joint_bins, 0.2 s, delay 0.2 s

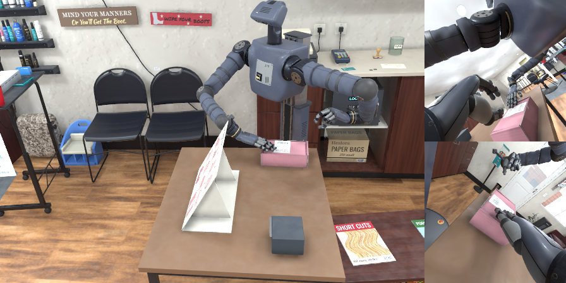R joints 60 -1 -85 75 104 -66 -71, 342 183 837, -13 14 -98, -70 68 19, 30, tips 56 104 74, 26 144 97, 4 154 102, -17 145 98, -40 123 85. L joints -16 94 -115 118 -140 -113 137, 63 332 961, 75 -40 -53, -47 25 -85, 25, tips 15 -26 124, 24 -67 125, 7 -67 125, -10 -41 66, -22 -39 59. Torso joints 691. Base. Camera 1363 1427 1828, -46 -73 -49, -82 56 -6

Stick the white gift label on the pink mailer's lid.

128 128 129 126 129 127 126 70 128 128 128 128 128 128 128 127 128 128 127 128 128 128 128 128 128 128 128 128 128 128 68 128 128 128 128 128 128 128 128 128 128 128 128 128 128 128 128 128 128 128
